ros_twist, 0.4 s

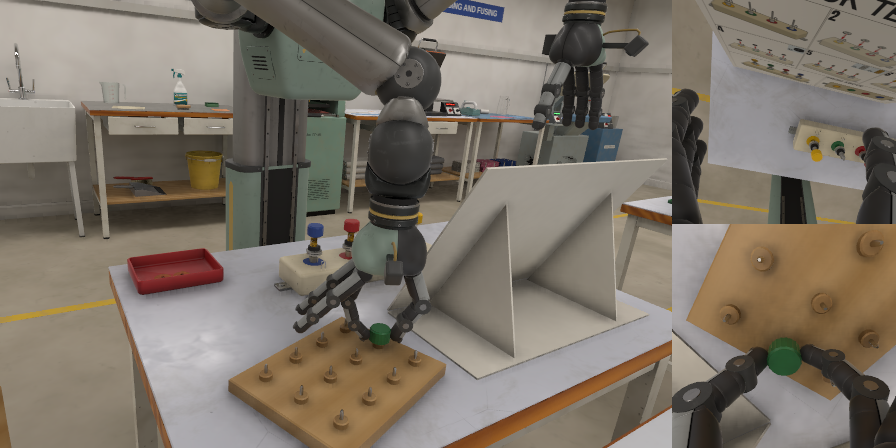R 621 -299 45, 0 1 -100, -64 -77 0, 24, tips 0 -21 145, 23 104 128, 0 20 147, -23 104 128. L 620 94 312, 0 0 -100, 0 -100 0, 126, tips 0 76 145, 23 -74 147, 0 -74 147, -23 -74 147. Base. Camera 982 -713 357, -71 63 -30, 65 76 7

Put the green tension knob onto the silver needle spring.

right_twist: {linear: {x: -0.001, y: 0.001, z: 0.011}, angular: {x: 0.00, y: 0.00, z: 0.00}}
right_gripper: {position: 0.007}
right_thumb: {thumb_x: 0.000, thumb_y: 0.018, thumb_z: -0.005}
right_index: {index_x: 0.000, index_y: 0.000, index_z: 0.000}
right_middle: {middle_x: 0.000, middle_y: -0.026, middle_z: -0.009}
right_ring: {ring_x: 0.000, ring_y: 0.000, ring_z: 0.000}
left_twist: {linear: {x: 0.000, y: 0.000, z: 0.000}, angular: {x: 0.00, y: 0.00, z: 0.00}}
left_gripper: {position: 0.126}
left_thumb: {thumb_x: 0.000, thumb_y: 0.000, thumb_z: 0.000}
left_index: {index_x: 0.000, index_y: 0.000, index_z: 0.000}
left_middle: {middle_x: 0.000, middle_y: 0.000, middle_z: 0.000}
left_ring: {ring_x: 0.000, ring_y: 0.000, ring_z: 0.000}
cmd_vel: {linear: {x: 0.000, y: 0.000}, angular: {z: 0.000}}
